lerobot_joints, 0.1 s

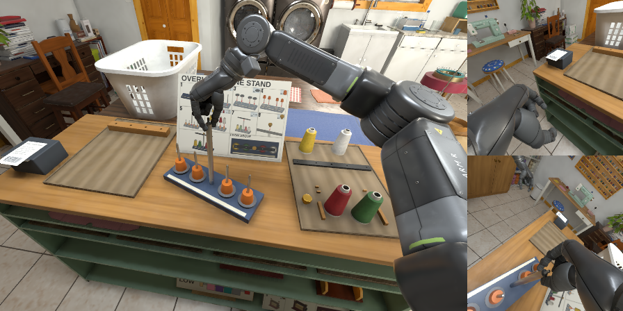R joints 105 41 -82 80 114 -73 -30, 548 -144 1056, 0 0 -100, 34 94 0, 0, tips 5 36 125, 24 54 126, 7 44 72, -10 41 64, -22 40 58. L joints 76 91 -75 119 63 -47 78, 468 391 932, 24 -40 -88, -87 -50 0, 26, tips 15 -19 124, 15 -75 126, 7 -43 74, -10 -41 66, -21 -39 60. Torso joints 241. Base. Head -22 36. Camera 117 -31 1337, 69 -30 -66, -37 -93 3
{"right_j1.pos": 105.5, "right_j2.pos": 40.8, "right_j3.pos": -82.1, "right_j4.pos": 80.0, "right_j5.pos": 113.5, "right_j6.pos": -73.2, "right_j7.pos": -29.5, "right_grip.pos": 0, "right_thumb_x.pos": 5.4, "right_thumb_y.pos": 36.2, "right_thumb_z.pos": 125.0, "right_index_x.pos": 24.1, "right_index_y.pos": 54.3, "right_index_z.pos": 125.6, "right_middle_x.pos": 6.6, "right_middle_y.pos": 44.1, "right_middle_z.pos": 72.4, "right_ring_x.pos": -9.7, "right_ring_y.pos": 40.8, "right_ring_z.pos": 64.0, "right_little_x.pos": -21.8, "right_little_y.pos": 40.4, "right_little_z.pos": 57.6, "left_j1.pos": 75.6, "left_j2.pos": 91.4, "left_j3.pos": -74.6, "left_j4.pos": 119.0, "left_j5.pos": 63.1, "left_j6.pos": -46.8, "left_j7.pos": 78.1, "left_grip.pos": 27, "left_thumb_x.pos": 15.1, "left_thumb_y.pos": -18.5, "left_thumb_z.pos": 124.2, "left_index_x.pos": 14.6, "left_index_y.pos": -75.5, "left_index_z.pos": 125.5, "left_middle_x.pos": 6.7, "left_middle_y.pos": -43.1, "left_middle_z.pos": 74.0, "left_ring_x.pos": -10.0, "left_ring_y.pos": -40.5, "left_ring_z.pos": 65.8, "left_little_x.pos": -21.2, "left_little_y.pos": -38.6, "left_little_z.pos": 60.0, "t1.pos": 240.6, "forward.pos": 0.0, "left.pos": 0.0, "turn_left.pos": 0.0, "pan.pos": -21.8, "tilt.pos": 36.3}

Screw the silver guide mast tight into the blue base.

{"right_j1.pos": 105.5, "right_j2.pos": 40.8, "right_j3.pos": -82.1, "right_j4.pos": 80.0, "right_j5.pos": 113.5, "right_j6.pos": -73.2, "right_j7.pos": -29.5, "right_grip.pos": 0, "right_thumb_x.pos": 13.9, "right_thumb_y.pos": 41.2, "right_thumb_z.pos": 123.5, "right_index_x.pos": 20.7, "right_index_y.pos": 50.1, "right_index_z.pos": 123.5, "right_middle_x.pos": 6.6, "right_middle_y.pos": 44.0, "right_middle_z.pos": 71.9, "right_ring_x.pos": -9.7, "right_ring_y.pos": 40.8, "right_ring_z.pos": 63.8, "right_little_x.pos": -21.6, "right_little_y.pos": 40.4, "right_little_z.pos": 57.2, "left_j1.pos": 75.6, "left_j2.pos": 91.4, "left_j3.pos": -74.6, "left_j4.pos": 119.0, "left_j5.pos": 63.1, "left_j6.pos": -46.8, "left_j7.pos": 78.1, "left_grip.pos": 27, "left_thumb_x.pos": 15.3, "left_thumb_y.pos": -19.0, "left_thumb_z.pos": 124.2, "left_index_x.pos": 14.6, "left_index_y.pos": -75.5, "left_index_z.pos": 125.5, "left_middle_x.pos": 6.7, "left_middle_y.pos": -43.5, "left_middle_z.pos": 73.4, "left_ring_x.pos": -10.1, "left_ring_y.pos": -40.6, "left_ring_z.pos": 65.8, "left_little_x.pos": -20.9, "left_little_y.pos": -38.6, "left_little_z.pos": 60.1, "t1.pos": 240.6, "forward.pos": -0.1, "left.pos": -0.2, "turn_left.pos": 0.0, "pan.pos": -21.8, "tilt.pos": 36.3}
